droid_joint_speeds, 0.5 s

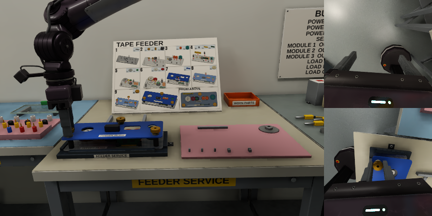R joints 57 -7 -64 27 -68 -39 57, 551 6 70, 0 0 -100, 78 -63 0, 25. L joints 74 59 -93 85 -72 -7 115, 486 356 158, 0 0 -100, 0 -100 0, 110. Torso joints 944. Base. Camera -14 278 307, 63 -71 -31, -76 -65 -4

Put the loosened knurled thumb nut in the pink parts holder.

[0.09, -0.02, -0.30, -0.02, -0.03, 0.28, -1.18, 1.00, 0.00, 0.00, 0.00, 0.00, 0.00, 0.00, 0.00, 0.00, 0.000, 0.000, 0.000, 0.000]
